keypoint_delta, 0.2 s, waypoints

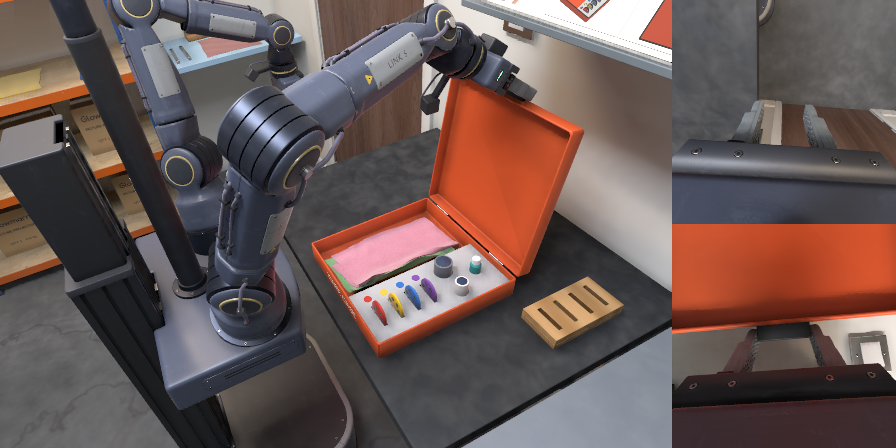R 269 368 756, 74 58 35, -43 0 90, 60. L -177 576 1127, 0 100 0, -43 0 90, 47. Base. Camera 725, -7 65 76, 99 10 0

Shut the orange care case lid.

R473488490488517498493516490 L500500500 B500500500
